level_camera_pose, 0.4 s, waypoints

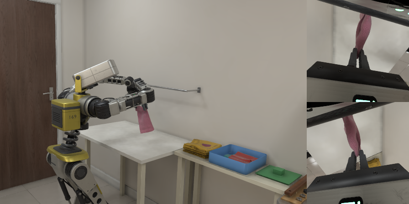R -45 370 2005, 27 93 26, 67 -38 64, 11. L -118 369 2078, 27 93 26, -67 38 -64, 8. Base. Camera 649, 1 16 99, 100 -4 0
R489593751527593526567462564011 L471592770527593526433538436008 B500500500

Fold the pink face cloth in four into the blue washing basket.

R500604763529592527566461564008 L483603781528592527434539436007
